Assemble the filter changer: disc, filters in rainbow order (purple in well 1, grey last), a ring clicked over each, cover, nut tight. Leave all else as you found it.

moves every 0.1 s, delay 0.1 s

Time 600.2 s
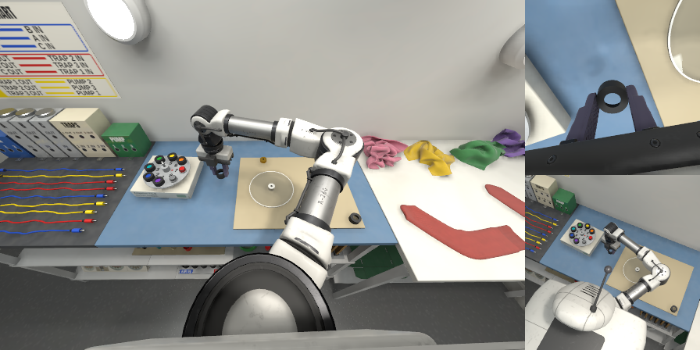C550 R455625357500600499598500479036e539567324 E498550

R442494514
R442495514
R446498514
R452501512
R464506509
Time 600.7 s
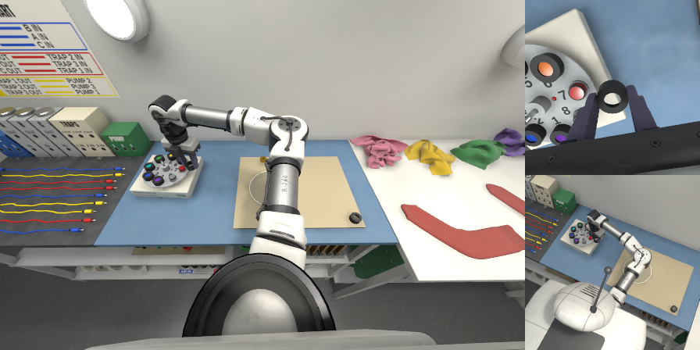C550 R426622364500600499598500479036e511566334 E498550

R479510506
R492509503
R499505501
R500501500
hold
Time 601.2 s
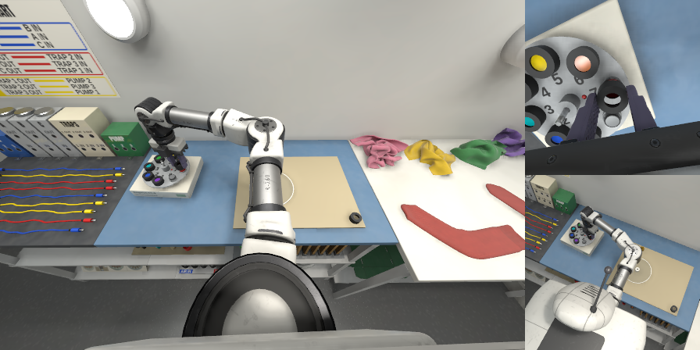C550 R415625367500600500598500479036e500568335 E498550

hold
R501503500
R501507501
R501509501
R500508500
R500507499
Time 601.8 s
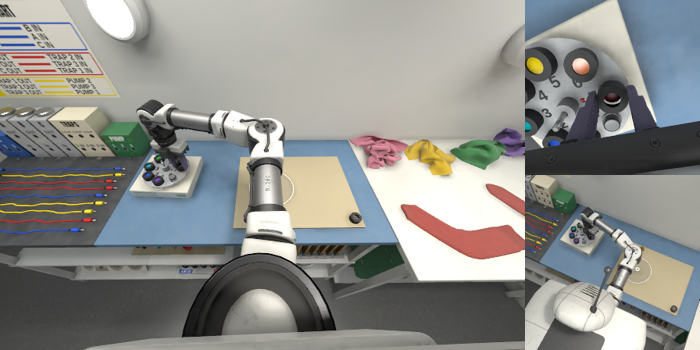C550 R416627367500600500598500479036e500569335 E498550

R500507500
R500507500
R500508500
R500510500
R500513500
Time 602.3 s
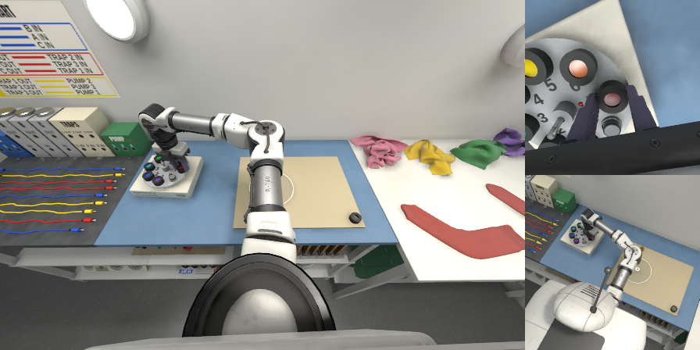C550 R415630367499600500598501479036e500570335 E498550

R501515500
R501518500
R501519500
R501521500
R501521500
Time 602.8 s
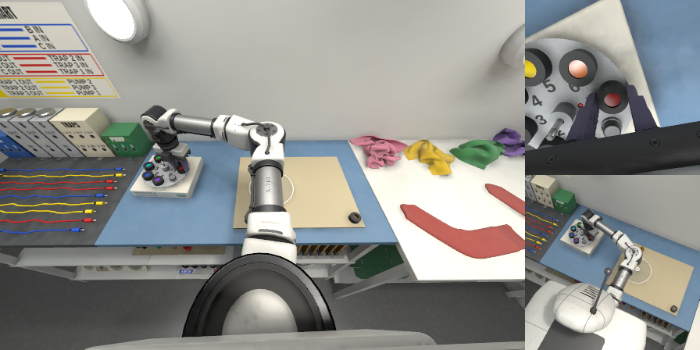C550 R415631368498600501598502479036e501571336 E498550

hold
R501517500
R501513500
R501507500
R501503500
R501499500
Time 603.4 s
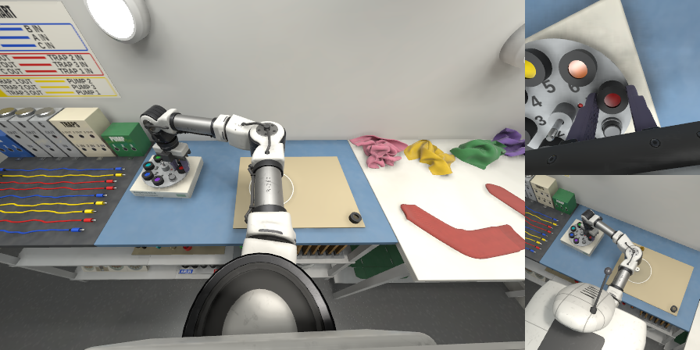C550 R415631367498600501598502479036e501571335 E498550

R501497500
R500497500
R500497500
hold
hold
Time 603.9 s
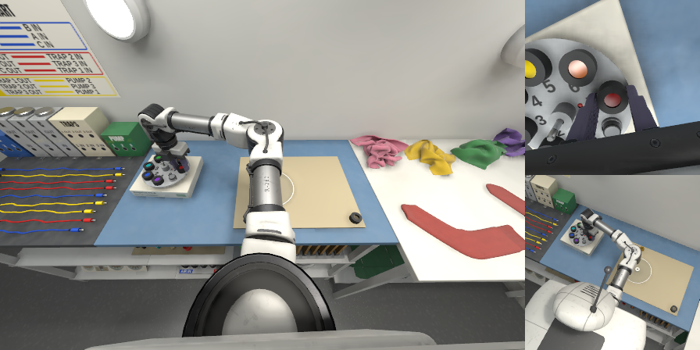C550 R416630367501600500598499479036e500570335 E498550

hold
R500500500
R500502500500500501510
R500502500500500501508
hold
hold
